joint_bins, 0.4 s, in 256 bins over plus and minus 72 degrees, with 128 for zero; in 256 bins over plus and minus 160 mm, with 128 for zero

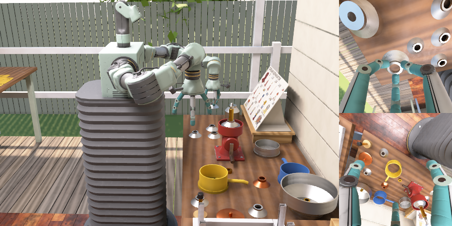R joints 111 72 -90 131 -116 124 107, 338 -331 351, 0 0 -100, 0 100 0, 142, tips 0 -82 147, 71 41 147, -71 41 147. L joints 75 62 -87 93 -126 95 -76, 484 410 138, 1 0 -100, 20 -98 0, 29, tips 0 21 146, 20 -12 147, -20 -11 147. Torso joints 376. Base. Camera 301 -1629 861, -4 93 -36, 100 4 -1

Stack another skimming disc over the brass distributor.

128 128 128 128 128 128 128 255 128 128 128 128 128 128 128 128 128 146 121 129 137 127 150 133 25 128 126 126 125 130 126 131 130 126 128 128 128 128
